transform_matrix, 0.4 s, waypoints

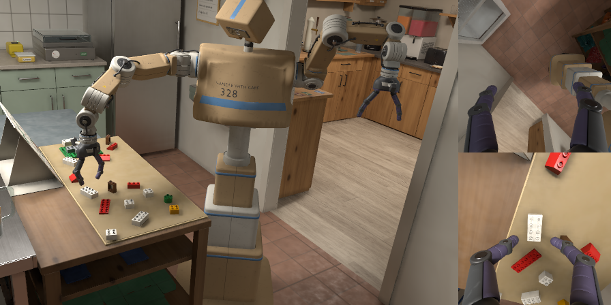R 433 -544 81, 0 0 -100, -83 55 0, 54, tips 0 -35 146, 0 35 146. L 300 499 384, 0 0 -100, 0 -100 0, 126, tips 0 75 146, 0 -74 147. Base. Camera 1862 -66 831, -92 1 -38, -2 100 9
right matrix: -0.551 -0.834 -0.002 0.433 -0.834 0.551 -0.001 -0.544 0.002 0.001 -1.000 0.081; gripper: 0.054; thumb: 0.000 -0.035 0.146; index: 0.000 0.035 0.146
left matrix: 1.000 0.000 -0.002 0.300 0.000 -1.000 0.001 0.499 -0.002 -0.001 -1.000 0.384; gripper: 0.126; thumb: 0.000 0.075 0.146; index: 0.000 -0.074 0.147
base: 0.000 0.000 0.000

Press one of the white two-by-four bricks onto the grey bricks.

right matrix: -0.551 -0.834 -0.001 0.432 -0.834 0.551 -0.001 -0.545 0.002 0.001 -1.000 0.069; gripper: 0.049; thumb: 0.000 -0.030 0.146; index: 0.000 0.030 0.146
left matrix: 1.000 0.000 -0.003 0.300 0.000 -1.000 0.000 0.500 -0.003 0.000 -1.000 0.384
